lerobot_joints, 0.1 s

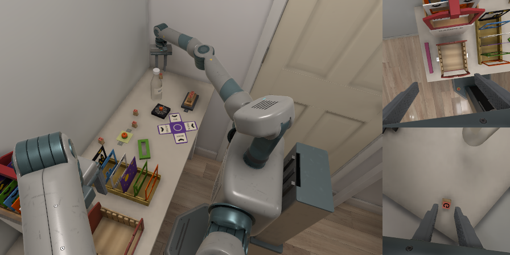R joints 97 54 -112 31 -74 86 -142, 646 -734 72, 0 0 -100, 89 46 0, 37. L joints -15 134 45 111 138 -93 46, 424 303 405, 0 0 -100, 0 -100 0, 128. Torso joints 667. Base. Camera 190 431 989, 11 -64 -76, -95 -29 11
{"right_j1.pos": 97.4, "right_j2.pos": 53.7, "right_j3.pos": -111.7, "right_j4.pos": 31.1, "right_j5.pos": -74.2, "right_j6.pos": 85.5, "right_j7.pos": -141.6, "right_grip.pos": 29, "left_j1.pos": -14.9, "left_j2.pos": 134.0, "left_j3.pos": 45.5, "left_j4.pos": 111.3, "left_j5.pos": 137.8, "left_j6.pos": -92.8, "left_j7.pos": 46.4, "left_grip.pos": 100, "t1.pos": 667.2, "forward.pos": 0.0, "left.pos": 0.0, "turn_left.pos": 0.0}

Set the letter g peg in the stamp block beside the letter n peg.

{"right_j1.pos": 94.6, "right_j2.pos": 53.1, "right_j3.pos": -111.2, "right_j4.pos": 29.4, "right_j5.pos": -73.3, "right_j6.pos": 83.8, "right_j7.pos": -139.7, "right_grip.pos": 29, "left_j1.pos": -14.9, "left_j2.pos": 134.1, "left_j3.pos": 45.5, "left_j4.pos": 111.2, "left_j5.pos": 137.8, "left_j6.pos": -92.8, "left_j7.pos": 46.4, "left_grip.pos": 100, "t1.pos": 667.1, "forward.pos": 0.0, "left.pos": 0.0, "turn_left.pos": 0.0}
